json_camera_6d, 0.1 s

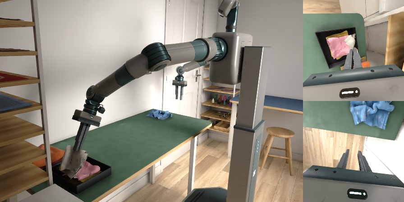R 253 -25 2178, -2 97 24, -80 -16 57, 35. L -335 214 1066, -29 95 -14, -52 -28 -80, 4. Base. Camera 1396, 2 -97 -24
{"right": {"position": [0.253, -0.025, 2.178], "rotation": [-0.594, 0.177, -0.785, -0.805, -0.157, 0.573], "gripper": 0.035}, "left": {"position": [-0.335, 0.214, 1.066], "rotation": [0.801, 0.160, -0.576, -0.523, -0.281, -0.805], "gripper": 0.004}, "base": [0.000, 0.000, 0.000]}

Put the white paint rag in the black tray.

{"right": {"position": [0.253, -0.025, 2.178], "rotation": [-0.593, 0.175, -0.786, -0.805, -0.156, 0.573], "gripper": 0.035}, "left": {"position": [-0.324, 0.230, 1.087], "rotation": [0.801, 0.154, -0.579, -0.524, -0.288, -0.802], "gripper": 0.006}, "base": [0.000, 0.000, 0.000]}
